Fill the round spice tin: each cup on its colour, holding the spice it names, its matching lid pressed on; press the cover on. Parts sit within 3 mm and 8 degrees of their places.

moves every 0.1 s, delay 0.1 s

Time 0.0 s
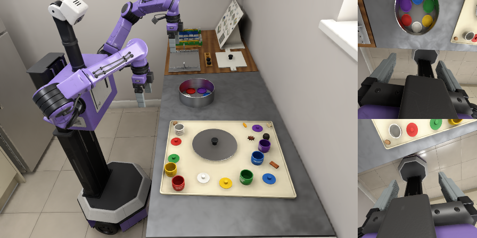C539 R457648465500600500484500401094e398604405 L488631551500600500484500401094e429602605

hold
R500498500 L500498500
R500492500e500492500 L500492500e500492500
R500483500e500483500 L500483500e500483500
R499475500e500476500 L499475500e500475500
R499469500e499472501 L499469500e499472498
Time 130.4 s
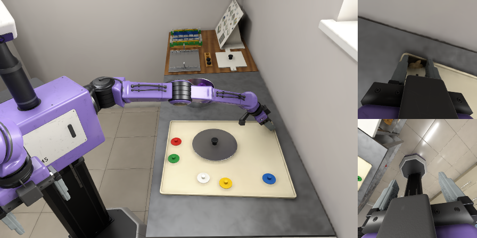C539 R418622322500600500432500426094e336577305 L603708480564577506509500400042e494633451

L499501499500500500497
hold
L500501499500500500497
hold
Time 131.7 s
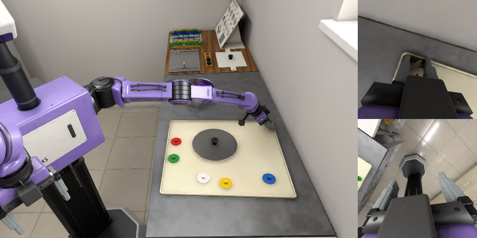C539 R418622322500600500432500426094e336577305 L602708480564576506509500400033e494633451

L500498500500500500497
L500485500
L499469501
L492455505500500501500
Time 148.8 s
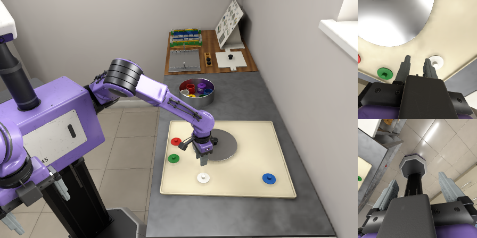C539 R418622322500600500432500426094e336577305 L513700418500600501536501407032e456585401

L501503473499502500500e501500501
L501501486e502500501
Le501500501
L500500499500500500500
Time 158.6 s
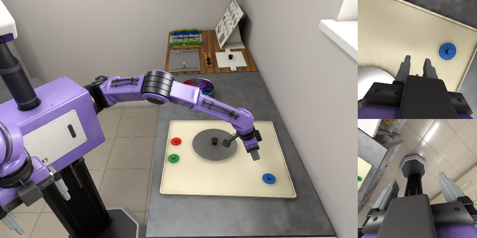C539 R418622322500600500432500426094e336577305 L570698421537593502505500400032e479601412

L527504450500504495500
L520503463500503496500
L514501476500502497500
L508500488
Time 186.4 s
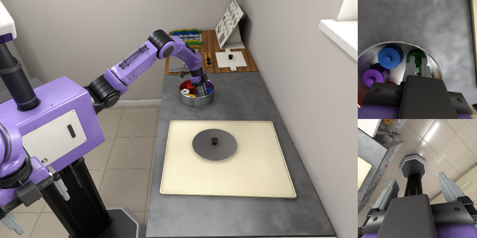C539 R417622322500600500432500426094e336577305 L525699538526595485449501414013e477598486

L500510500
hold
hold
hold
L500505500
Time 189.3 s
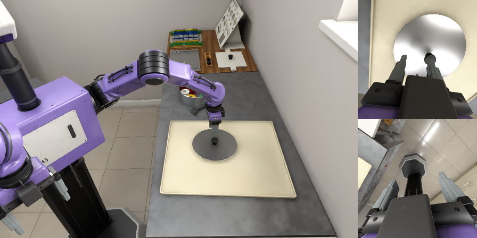C539 R418622322500600500432500426094e336578305 L530696459503600501511501401048e476588421

L501503480499496502500e497505489
L500501491499498501500
hold
hold
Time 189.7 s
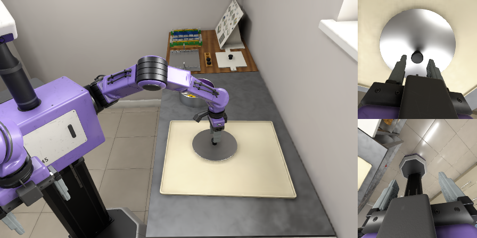C539 R418622322500600500432500426094e336578305 L530697453500600500517500401048e475591416

hold
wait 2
L500512500
L501523500
L500528500
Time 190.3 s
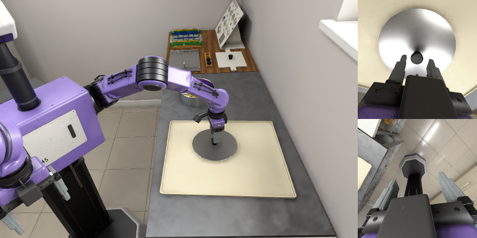C539 R418622322500600500432500426094e336578305 L530699453500600500517500401048e475591416

L501522500
L500514500
L500507500500500500460
L499503500500500500460
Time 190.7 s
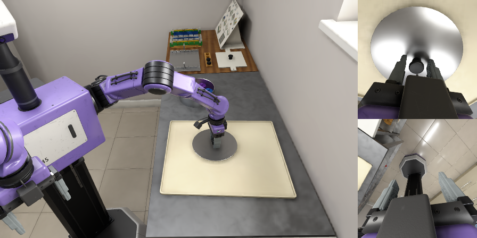C539 R418622322500600500432500426094e336578305 L531707453500600500517500401043e479595417

L499501500500500500469
hold
hold
hold
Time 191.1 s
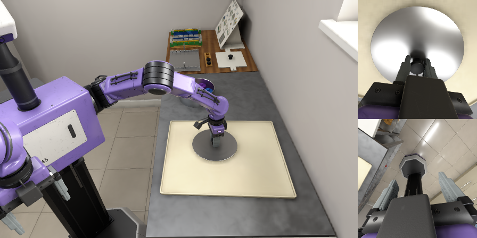C539 R418622322500600500432500426094e336578305 L530707453500600500517500401031e479596417

hold
L500486500e494493496
L499470502e488484495
L499452509500499499500e484476498
L496447520500498500500
L493457538500497500500
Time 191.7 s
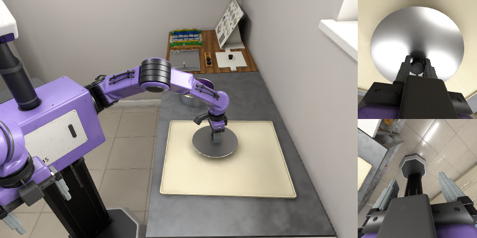C539 R418622322500600500432500426094e336577305 L530699454500600500517500401031e476591416

L491473555500496500500
L490488566500495500500e512495532
L491496569500494500500
L491498568500494500500
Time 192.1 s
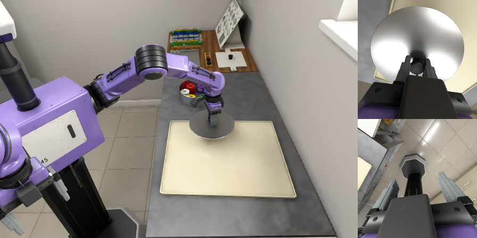C539 R418622322500600500432500426094e336577305 L528687470500600499521499402031e476585424

L490499567501495500500
L489498568501495500500e514508541
L489499568501494500500e513510542
L489499569500494500500e511512544
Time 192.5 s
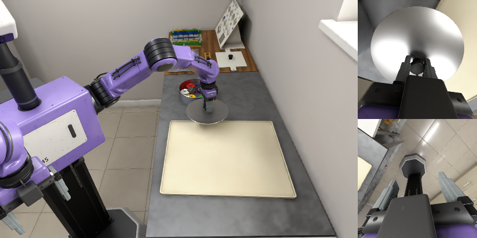C539 R418622322500600500432500426094e336578305 L524687494500600500528500404031e481586439

L490500568500494500500
L489499569501495500500
L490499568501495499500
L489498568501495499500
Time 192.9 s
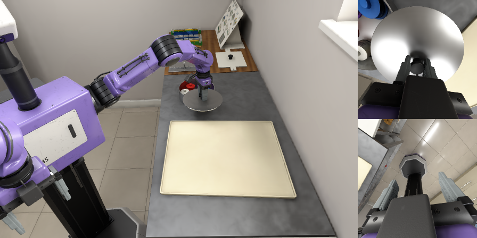C539 R418622323500600500432500426094e336578305 L521687519499600499535499406031e485591456

L490499566501494499500
L491499560501495500500
L492499551501496500500
L495499536501497500500
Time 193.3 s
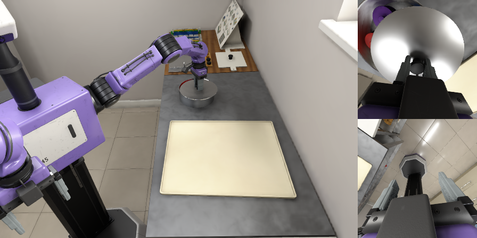C539 R418622323500600500432500426094e336578305 L517687542500600499541499409031e484598474

L497499522
L499498510
hold
L500498501
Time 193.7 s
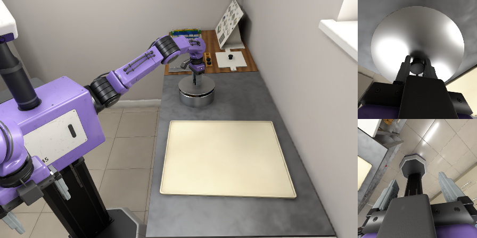C539 R418622323500600500432500426094e336578305 L515687553500600500543500410031e482602482

hold
hold
L500505500e502505500
L500511500e503508501
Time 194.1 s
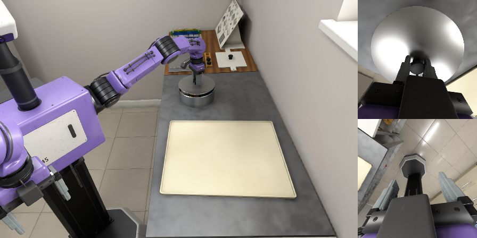C539 R418622323500600500432500426094e336578305 L515687553500600500543500410031e482602482

L500514500
L500513500
L499512500
L499511499
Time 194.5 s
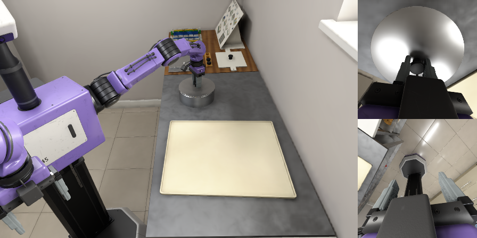C539 R418622323500600500432500426094e336577305 L516692553500600500543500410031e483605482

L500512499
L500515500
L500515500499499500500
hold
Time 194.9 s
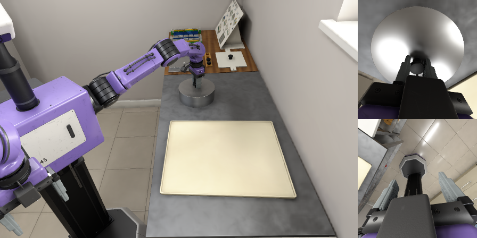C539 R417622322500600500432500426094e336577305 L515693553500600501543500410031e482606483

hold
hold
L500507500
L500501500499499500517
L500500500
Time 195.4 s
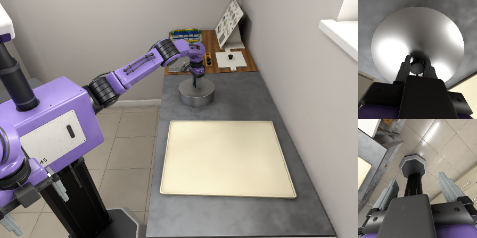C539 R417622322500600500432500426094e336577305 L515693553501600501543500410031e482606483

L500499500
hold
L499495499
L499485499
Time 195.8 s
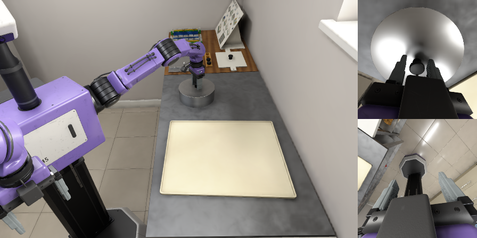C539 R418622322500600500432500426094e336577305 L516693553501600500543500410048e482605483

L499473498500500501532
L494464494
L488460487
L481466480
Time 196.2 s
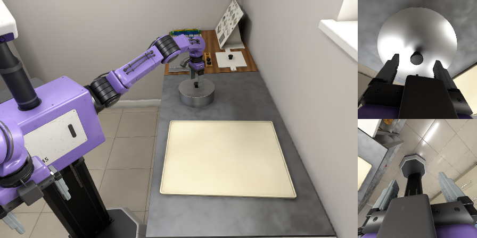C539 R418622323500600500432500426094e336577305 L515683552500600500543500410080e482601480

L479474477e499475471
L482485481
L488492487
L494497494
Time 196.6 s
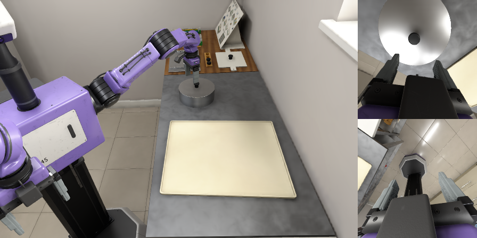C539 R418622322500600500432500426094e336577305 L508674545500600501543500410080e481592471

hold
hold
hold
hold
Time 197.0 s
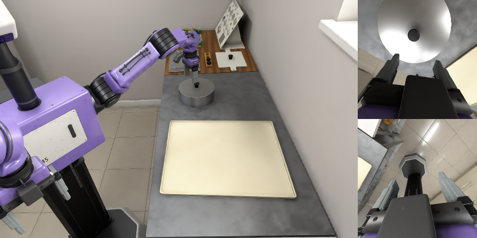C539 R418622323500600500432500426094e336577305 L507674544500600500543500410080e481590469

hold
hold
hold
hold
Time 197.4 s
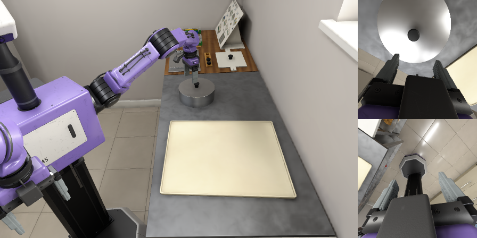C539 R418622322500600500432500426094e336577305 L507674544500600500543500410080e481590469

hold
hold
hold
hold
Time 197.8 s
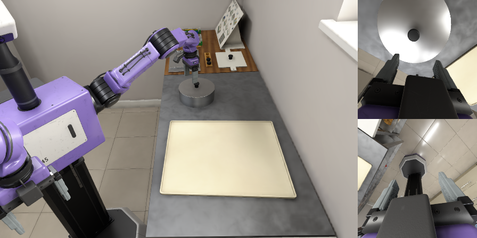C539 R418622322500600500432500426094e336577305 L507674544500600500543500410080e481590469

done
